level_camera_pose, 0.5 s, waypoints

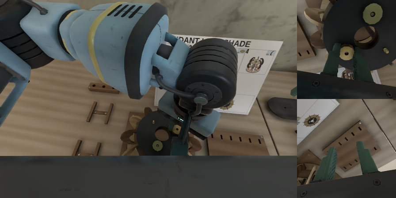R 417 282 196, -1 100 0, 83 1 -55, 36. L 77 338 122, 0 100 0, -82 0 58, 22. Base. Head 0 57. Camera 531, 0 84 54, 100 0 0
R604571299499600500583501445036 L519584281500600500418500558022 B500500500 E500500

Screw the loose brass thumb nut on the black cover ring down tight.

L519584280500600499519501598000
